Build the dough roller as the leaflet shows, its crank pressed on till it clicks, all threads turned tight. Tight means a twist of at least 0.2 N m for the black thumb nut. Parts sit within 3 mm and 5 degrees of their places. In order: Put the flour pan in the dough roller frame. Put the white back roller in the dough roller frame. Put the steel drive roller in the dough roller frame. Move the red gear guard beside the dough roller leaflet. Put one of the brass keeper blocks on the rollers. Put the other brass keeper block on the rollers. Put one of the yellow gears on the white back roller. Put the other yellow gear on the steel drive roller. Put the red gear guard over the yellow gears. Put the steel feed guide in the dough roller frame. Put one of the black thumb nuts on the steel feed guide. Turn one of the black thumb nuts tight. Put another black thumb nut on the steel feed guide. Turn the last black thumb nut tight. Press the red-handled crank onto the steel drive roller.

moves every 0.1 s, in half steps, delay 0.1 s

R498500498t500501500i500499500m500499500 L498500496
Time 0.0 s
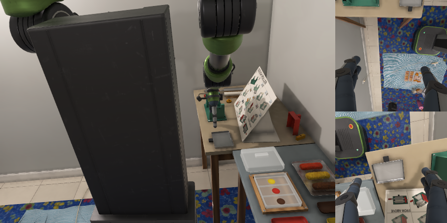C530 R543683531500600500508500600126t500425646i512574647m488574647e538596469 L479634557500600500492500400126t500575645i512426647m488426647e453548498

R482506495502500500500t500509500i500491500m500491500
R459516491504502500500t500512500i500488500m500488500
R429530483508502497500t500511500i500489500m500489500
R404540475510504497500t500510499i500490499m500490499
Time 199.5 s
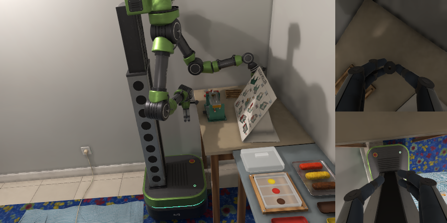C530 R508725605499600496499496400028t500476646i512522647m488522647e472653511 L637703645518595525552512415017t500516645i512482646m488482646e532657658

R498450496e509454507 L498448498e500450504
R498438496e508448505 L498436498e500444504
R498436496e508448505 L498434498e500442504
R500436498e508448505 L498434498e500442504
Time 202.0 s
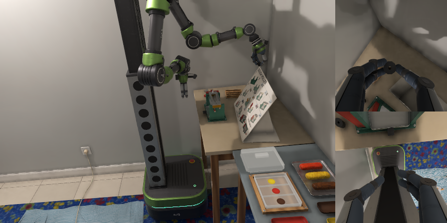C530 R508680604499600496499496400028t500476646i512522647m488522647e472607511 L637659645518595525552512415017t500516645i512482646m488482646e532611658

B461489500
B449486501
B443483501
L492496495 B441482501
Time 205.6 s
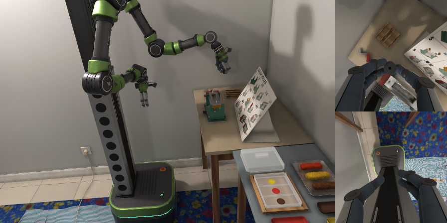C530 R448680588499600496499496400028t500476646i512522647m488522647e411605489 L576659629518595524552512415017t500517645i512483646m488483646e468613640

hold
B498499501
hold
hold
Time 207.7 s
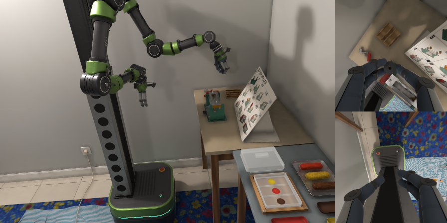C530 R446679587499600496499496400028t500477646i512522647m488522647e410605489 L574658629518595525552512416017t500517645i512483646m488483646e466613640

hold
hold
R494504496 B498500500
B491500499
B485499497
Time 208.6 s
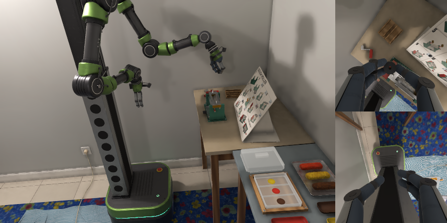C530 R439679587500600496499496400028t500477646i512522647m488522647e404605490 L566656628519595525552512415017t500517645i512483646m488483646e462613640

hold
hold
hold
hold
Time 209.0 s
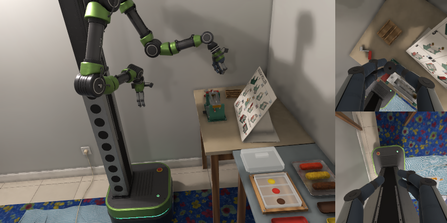C530 R442679587499600496498496400028t500476646i512522647m488522647e403606491 L570658628518595525552512415017t500517645i512483646m488483646e463612640

hold
hold
hold
hold
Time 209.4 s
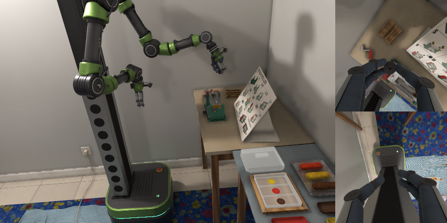C530 R441679587499600496499496400028t500476646i512522647m488522647e403606491 L569658629518595524552512415017t500517645i512483646m488483646e463612640

hold
hold
R500500498 L487516491500490496500
L475534482498478494500
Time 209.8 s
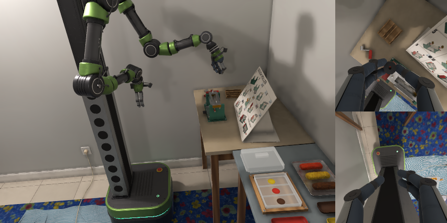C530 R441679587499600496498496400028t500476646i512522647m488522647e403606490 L569658628518595525552512415017t500517645i512483646m488483646e463612640

L458558471497462490500
L447572464495452486500
L443582460495448484500
L443580460495450484500
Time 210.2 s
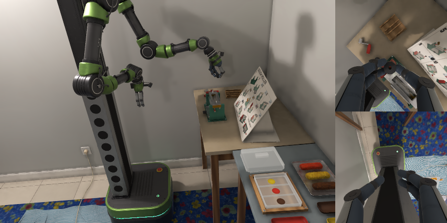C530 R441679587499600496499496400028t500476646i512522647m488522647e403606491 L564665625518595526565508425017t500517645i512483646m488483646e456615639

L451568466497458486500
L462552471497468490500
L476532480498480494500
hold
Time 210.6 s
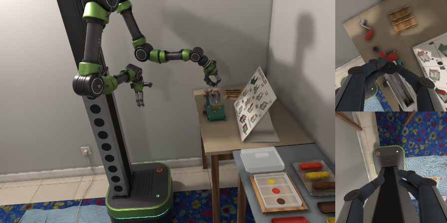C530 R441679587499600496499496400028t500476646i512522647m488522647e403606491 L556676620519594529582501443017t500517645i512483646m488483646e448617639

L494506494500496498500
hold
hold
L498500496
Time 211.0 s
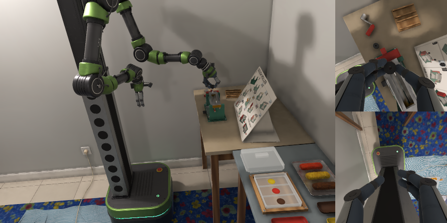C530 R442679587499600496499496400028t500476646i512522647m488522647e403606491 L555678619518594529585500447017t500517645i512483646m488483646e447617638

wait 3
L498506496500500502500
L500512496
L500516496
L500518496500500502500
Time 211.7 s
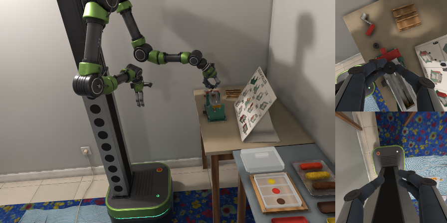C530 R441679587499600496499496400028t500476646i512522647m488522647e403606491 L555679619518594529585500447017t500517645i512483646m488483646e447617638

L498518496
L498516496
L496514496
Lm500508497
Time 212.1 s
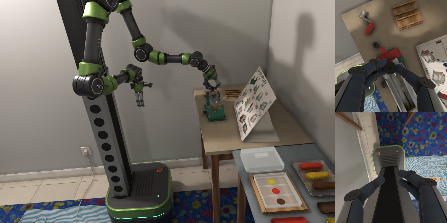C530 R441679587499600496499496400028t500476646i512522647m488522647e403606491 L555682619517594529585501447017t500517645i512483646m488483646e448617638

hold
hold
hold
hold
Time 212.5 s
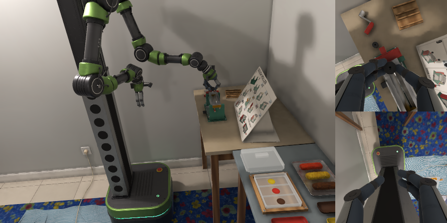C530 R441679587499600496499496400028t500476646i512522647m488522647e403606491 L555682619517594529585500447017t500517645i512483646m488483646e448617638

L498506496
L498512496
L498516496
L498516496
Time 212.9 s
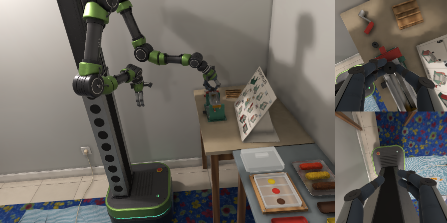C530 R441679587499600496499496400028t500476646i512522647m488522647e403606491 L555683619517594529585501447017t500517645i512483646m488483646e448617638

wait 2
Lt500490497i500510497m500509497
Lt500489496i500511496m500510496
Lt500487495i500512496m500512496
hold
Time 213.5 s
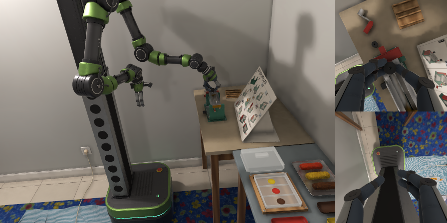C530 R441679587499600496499496400028t500476646i512522647m488522647e403606491 L555684619517594529585500447016t500516645i512483646m488483645e449617638

L498500498t500494498i500506498m500506498
L498494498t500501500i500500501m500500501
L498488498496498502500t500502500i500498500m500498500
L498486498490496505500t500502500i500497500m500497500
L500484500481494509500t500503500i500496500m500496500
R496504498 L498486500473492514500t500506500i500495500m500495500
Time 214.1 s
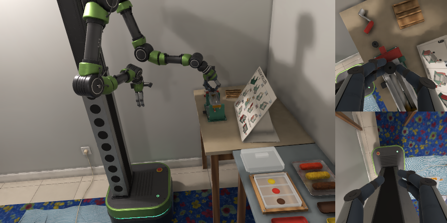C530 R442679587499600496498496400028t500476646i512522647m488522647e403606491 L555683619516595527585500448021t500519645i512481647m488480646e449617638

L500486500467492516500
L500486500465492517500m500498500
L500486500469492514500
L498488500475494512500
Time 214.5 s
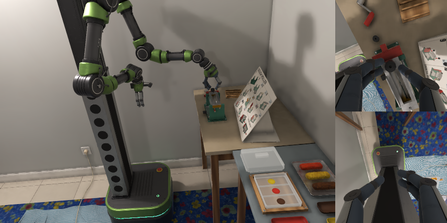C530 R441679587499600496499496400028t500476646i512522647m488522647e403606491 L555681620508599512588499452031t500525645i512476647m488476646e451617640

L498496500482490507500
L498506498490482505500
L498516498494480502500
L498522496
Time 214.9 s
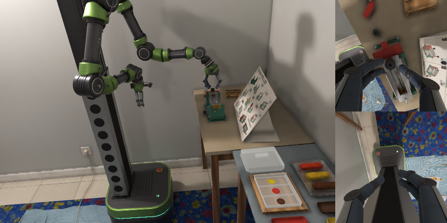C530 R441679587499600496499496400028t500476646i512522647m488522647e403606491 L555680620502600500590498457032t500525645i512476647m488476646e452616641

L496522496500492500500
hold
hold
hold
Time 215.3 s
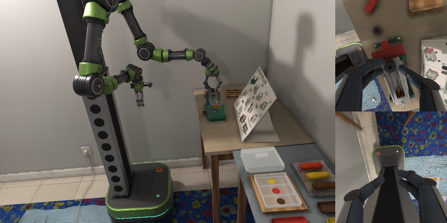C530 R441679587499600496499496400028t500476646i512522647m488522647e403606491 L555683620502600499593498463032t500525645i512476647m488476646e452616641

hold
L498502496500504500500t500496500i500504500m500503500
L498504496500508500500t500495500i500505500m500504500
L498504498500510500500i500505500
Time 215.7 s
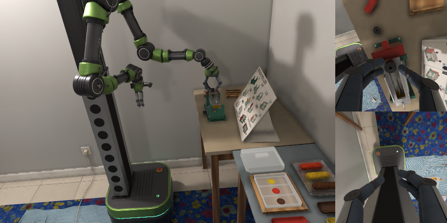C530 R441679587499600496499496400028t500476646i512522647m488522647e403606491 L555683620502600499593498462028t500523645i512478647m488477646e452616641

L498504496500510500500t500495500i500505500m500504500
L498504498502510500500t500495500i500505500m500504500
L498502496502516500500t500498500i500505500
L496502496502546502500t500501500i500500499m500504501
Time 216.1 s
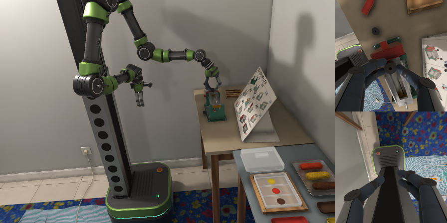C530 R441679587499600496499496400028t500476646i512522647m488522647e403606491 L555684620502600499590498457019t500518646i512482647m488482646e452616641

L496502496502582502500t500497499i500502499m500501500
L496502496502614500500t500491497i500506498m500503499
L498500496500632500500t500485495i500510497m500506497
L498500496500640498500t500484494i500511497m500508497
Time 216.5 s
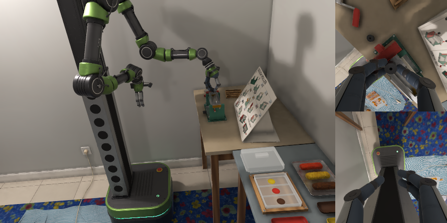C530 R441679587499600496499496400028t500476646i512522647m488522647e403606491 L555684620501600501564500423017t500518645i512484646m488484646e456615642

L496500496500642500500i500510497
L496500496500642500500
L496500498500642500500i500510496
L496498498500642500500
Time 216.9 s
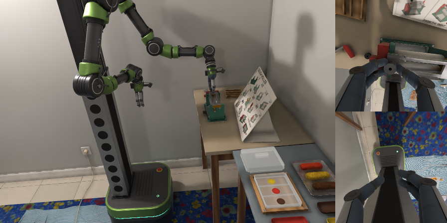C530 R441679587499600496499496400028t500476646i512522647m488522647e403606491 L555684619502600500492501400016t500517645i512484646m488484646e467610642

L494498498502642502500
L494498498502644502500
L494496498504644502500
L492496499504644502500
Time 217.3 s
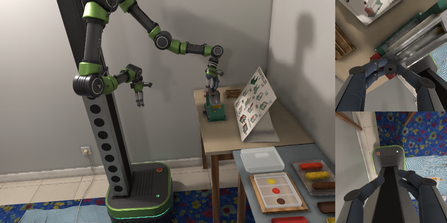C530 R441679587499600496499496400028t500476646i512522647m488522647e403606491 L555684620502600499425501434016t500517645i512484646m488484646e482602639

L492496501504642502500
L492496501504642502500
L494496500504642502500
L496496500504644500500
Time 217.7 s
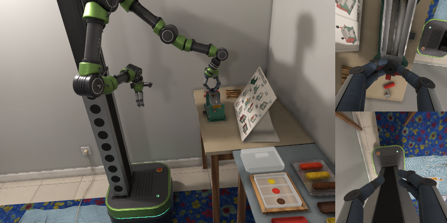C530 R441679587499600496499496400028t500476646i512522647m488522647e403606491 L554684620502600499400502506016t500517645i512484646m488484646e492592633

L498498498504644500500
L498498498504644498500
L500498498506644498500
L500500498506644498500
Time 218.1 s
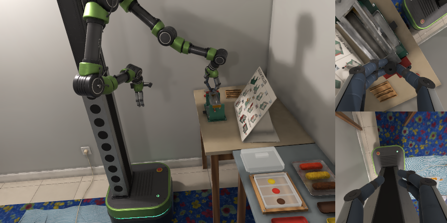C530 R441679587499600496499496400028t500476646i512522647m488522647e403606491 L555684620501600498433502574016t500517645i512484646m488484646e489593627

L500498498506644498500
L500500496506644496500
L500498496504644496500
L500498496504644496500
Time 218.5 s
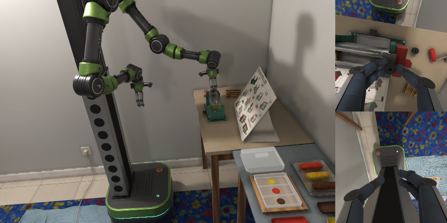C530 R441679587499600496499496400028t500476646i512522647m488522647e403606491 L555684620500600498505502600016t500517645i512484646m488484646e476604628

L498498496504644496500
L498500496504644496500
L498500494504644496500
L498500494504640496500
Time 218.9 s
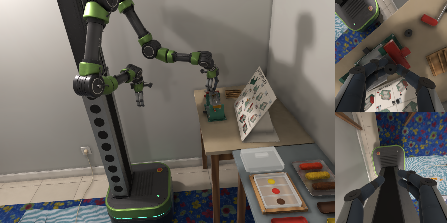C530 R441679587499600496499496400028t500476646i512522647m488522647e403606491 L555684620499600499574501567016t500517645i512485646m488484646e462612633

L498500494502634494500
L498498496502606494500
L498498496500568494500
hold
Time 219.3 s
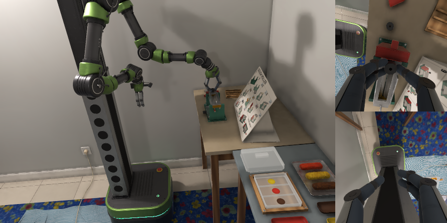C530 R441679587499600496498496400028t500476646i512522647m488522647e403606491 L555684620500600500600500505016t500517645i512485646m488484646e454616638

hold
hold
hold
L498492496t500490497i500507498m500505498
L498484496500498500500t500497499i500502499m500502499
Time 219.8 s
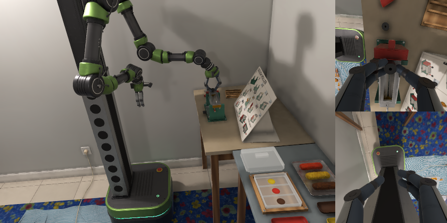C530 R441679587499600496499496400028t500476646i512522647m488522647e403606491 L555684620501600499600499497016t500517645i512485646m488484646e452616639

L498474496500486500500t500501500i500499500m500499500
L498468496500466500500t500502500i500498500m500498500
L496474496500432500500t500503500i500497500m500497500
L496488498500398502500t500505500i500495500m500495500
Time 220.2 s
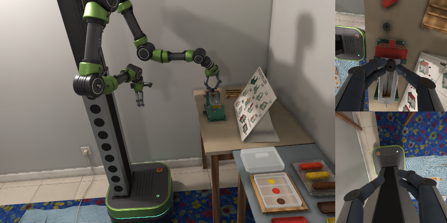C530 R441679587499600496499496400028t500476646i512522647m488522647e403606491 L555681620501600499600499503019t500519645i512483646m488482646e452616639

L498498498500374502500t500505500i500495500m500495500
L500500498500360500500i500496500
L500500498500354500500
L500500498500352498500m500499500
